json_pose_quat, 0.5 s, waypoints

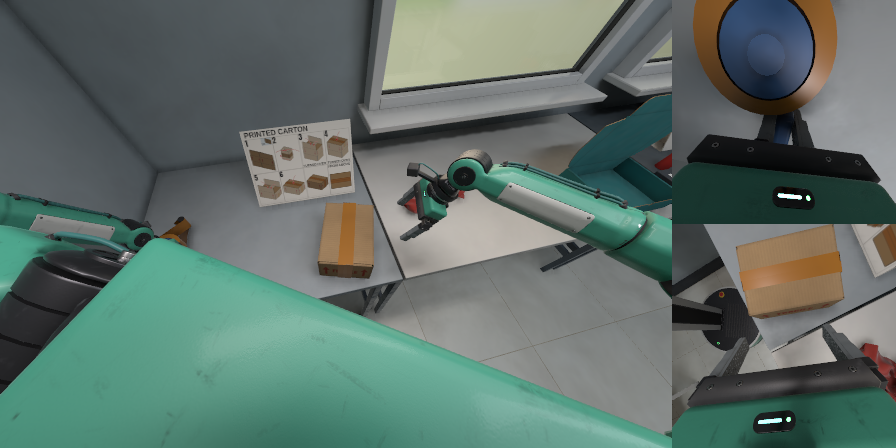R 526 -22 1049, -11 41 -91, 96 27 1, 110. L 216 653 832, -1 -2 -100, 69 -72 1, 22. Base. Camera 121 29 1564, 52 20 -83, 36 -93 0
{"right": {"position": [0.526, -0.022, 1.049], "rotation": [0.172, -0.589, -0.779, -0.133], "gripper": 0.110}, "left": {"position": [0.216, 0.653, 0.832], "rotation": [0.006, 0.927, 0.374, -0.007], "gripper": 0.022}, "base": [0.000, 0.000, 0.000]}

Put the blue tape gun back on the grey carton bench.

{"left": {"position": [0.215, 0.653, 0.821], "rotation": [0.002, 0.927, 0.375, -0.002], "gripper": 0.057}}
